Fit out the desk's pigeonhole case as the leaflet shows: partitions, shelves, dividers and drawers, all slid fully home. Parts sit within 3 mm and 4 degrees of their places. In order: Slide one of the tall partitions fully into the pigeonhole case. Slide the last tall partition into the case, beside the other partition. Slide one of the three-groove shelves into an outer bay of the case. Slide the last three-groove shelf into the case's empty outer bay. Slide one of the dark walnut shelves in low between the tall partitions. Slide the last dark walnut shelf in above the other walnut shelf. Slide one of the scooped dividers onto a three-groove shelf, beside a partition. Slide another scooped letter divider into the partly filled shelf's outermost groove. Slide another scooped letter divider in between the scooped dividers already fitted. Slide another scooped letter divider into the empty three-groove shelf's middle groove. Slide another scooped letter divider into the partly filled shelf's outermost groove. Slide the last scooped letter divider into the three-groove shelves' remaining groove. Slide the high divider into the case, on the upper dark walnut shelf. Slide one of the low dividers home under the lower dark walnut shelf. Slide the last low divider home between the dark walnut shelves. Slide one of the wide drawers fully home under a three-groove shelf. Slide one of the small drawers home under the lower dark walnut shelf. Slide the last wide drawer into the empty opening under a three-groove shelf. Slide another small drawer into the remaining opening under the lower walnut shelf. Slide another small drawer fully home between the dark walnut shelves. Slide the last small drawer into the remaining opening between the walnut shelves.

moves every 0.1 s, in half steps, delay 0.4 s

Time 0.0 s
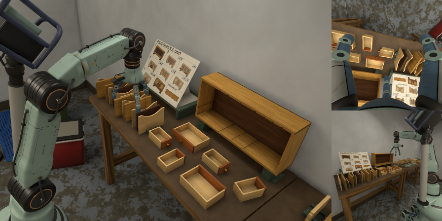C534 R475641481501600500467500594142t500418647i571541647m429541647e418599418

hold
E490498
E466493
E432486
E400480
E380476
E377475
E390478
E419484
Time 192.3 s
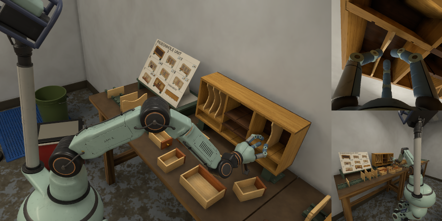C534 R614682464582495557443494582022t500481647i516510646m484510646e497628437

R433502551469462486500
R434500554470460484500
R434500554470460484500
R433500551470460484500
R433500551470460484500
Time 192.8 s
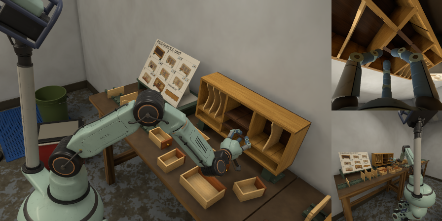C534 R594682474562505579422521559023t500481647i517510647m483510646e492621436

R433500551470462484500
R436500550470462484500
R436500550470462484500
R434502549470462482500
R433502551470460482500
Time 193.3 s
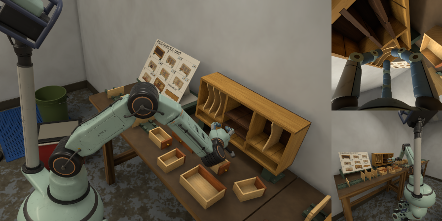C534 R575683489533522592413545520023t500481647i517510647m483510646e487615439

R433502551472460483500
R432502549472462483500
R432502549472462483500
R430502548472462483500
R430502548472462483500
